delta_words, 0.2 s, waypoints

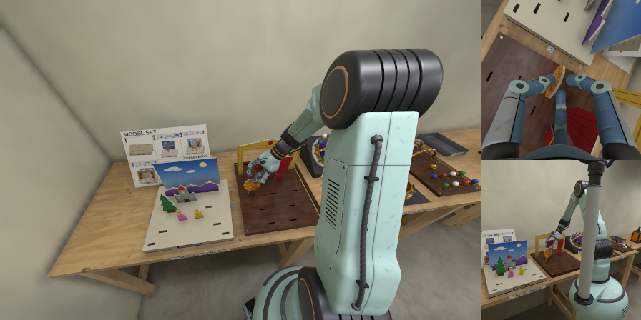R 61 553 453, -53 85 -6, -14 -2 99, 21, tips 0 -18 146, 16 9 147, -16 9 147. Base. Camera 700, 0 70 71, 100 0 0

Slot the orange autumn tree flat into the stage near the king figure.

R down 22 tipaway 0 close 16t500508500i492495500m508496500 B500500500
